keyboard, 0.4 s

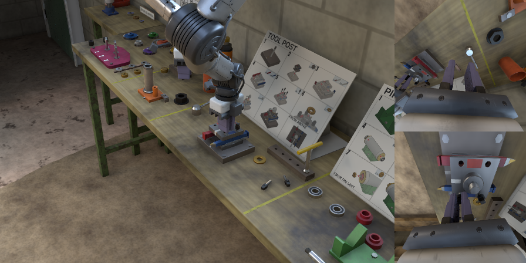R 82 714 1120, 0 100 0, 74 0 67, 9. L -47 639 1332, 0 100 -1, 14 1 99, 24. Base. Camera 818, 0 55 84, 100 1 0

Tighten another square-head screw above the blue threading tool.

R> z11
